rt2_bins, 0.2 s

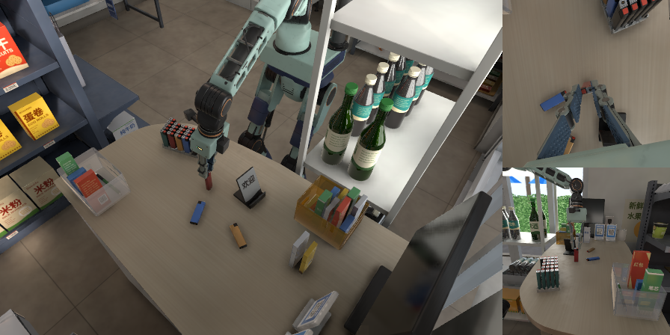R 656 140 96, 4 -18 -98, -98 -20 0, 20. Base. Camera 1054 640 866, -49 -40 -77, -64 77 0

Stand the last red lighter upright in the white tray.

0 128 127 139 128 128 131 235 128 128 128
